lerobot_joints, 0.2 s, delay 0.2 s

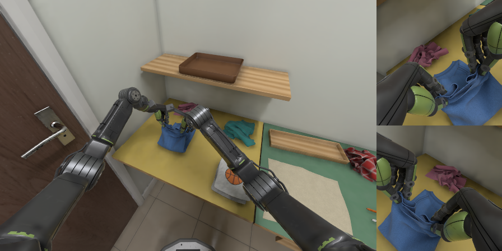R joints 45 3 -40 86 12 -81 60, 586 27 116, 7 35 -94, 98 -18 1, 0, tips 15 36 125, 22 50 126, 4 53 126, -13 47 122, -28 49 109. L joints 56 16 -30 61 58 -76 -15, 626 114 115, -14 -18 -97, -79 61 0, 0, tips 15 -37 125, 22 -52 126, 4 -53 125, -12 -47 121, -27 -49 110. Torso joints 368. Base. Head 0 44. Camera 102 3 602, 72 -1 -69, -1 -100 0
{"right_j1.pos": 44.8, "right_j2.pos": 3.1, "right_j3.pos": -40.2, "right_j4.pos": 85.9, "right_j5.pos": 12.3, "right_j6.pos": -80.7, "right_j7.pos": 60.2, "right_grip.pos": 0, "right_thumb_x.pos": 14.8, "right_thumb_y.pos": 36.5, "right_thumb_z.pos": 125.4, "right_index_x.pos": 21.8, "right_index_y.pos": 49.8, "right_index_z.pos": 125.5, "right_middle_x.pos": 4.0, "right_middle_y.pos": 52.7, "right_middle_z.pos": 125.7, "right_ring_x.pos": -12.8, "right_ring_y.pos": 47.2, "right_ring_z.pos": 122.0, "right_little_x.pos": -27.9, "right_little_y.pos": 48.8, "right_little_z.pos": 108.7, "left_j1.pos": 56.3, "left_j2.pos": 15.7, "left_j3.pos": -29.7, "left_j4.pos": 60.5, "left_j5.pos": 57.8, "left_j6.pos": -76.1, "left_j7.pos": -15.3, "left_grip.pos": 0, "left_thumb_x.pos": 15.5, "left_thumb_y.pos": -37.1, "left_thumb_z.pos": 125.2, "left_index_x.pos": 22.4, "left_index_y.pos": -51.6, "left_index_z.pos": 126.1, "left_middle_x.pos": 3.9, "left_middle_y.pos": -52.9, "left_middle_z.pos": 124.6, "left_ring_x.pos": -12.3, "left_ring_y.pos": -47.2, "left_ring_z.pos": 121.4, "left_little_x.pos": -27.1, "left_little_y.pos": -49.1, "left_little_z.pos": 109.5, "t1.pos": 368.4, "forward.pos": 0.0, "left.pos": 0.0, "turn_left.pos": 0.0, "pan.pos": -0.4, "tilt.pos": 43.6}

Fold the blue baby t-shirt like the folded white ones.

{"right_j1.pos": 44.8, "right_j2.pos": 3.0, "right_j3.pos": -40.3, "right_j4.pos": 86.1, "right_j5.pos": 12.2, "right_j6.pos": -80.9, "right_j7.pos": 60.3, "right_grip.pos": 0, "right_thumb_x.pos": 16.4, "right_thumb_y.pos": 55.7, "right_thumb_z.pos": 118.6, "right_index_x.pos": 20.4, "right_index_y.pos": 39.4, "right_index_z.pos": 120.7, "right_middle_x.pos": 4.3, "right_middle_y.pos": 47.8, "right_middle_z.pos": 123.5, "right_ring_x.pos": -12.7, "right_ring_y.pos": 47.9, "right_ring_z.pos": 121.9, "right_little_x.pos": -27.9, "right_little_y.pos": 48.8, "right_little_z.pos": 108.7, "left_j1.pos": 56.1, "left_j2.pos": 15.9, "left_j3.pos": -29.7, "left_j4.pos": 61.0, "left_j5.pos": 57.9, "left_j6.pos": -76.2, "left_j7.pos": -15.2, "left_grip.pos": 0, "left_thumb_x.pos": 16.5, "left_thumb_y.pos": -55.6, "left_thumb_z.pos": 118.5, "left_index_x.pos": 20.4, "left_index_y.pos": -41.3, "left_index_z.pos": 121.8, "left_middle_x.pos": 4.1, "left_middle_y.pos": -50.2, "left_middle_z.pos": 123.4, "left_ring_x.pos": -12.1, "left_ring_y.pos": -46.9, "left_ring_z.pos": 122.1, "left_little_x.pos": -27.1, "left_little_y.pos": -49.0, "left_little_z.pos": 109.5, "t1.pos": 368.5, "forward.pos": 55.2, "left.pos": -25.0, "turn_left.pos": 0.0, "pan.pos": -0.5, "tilt.pos": 43.7}
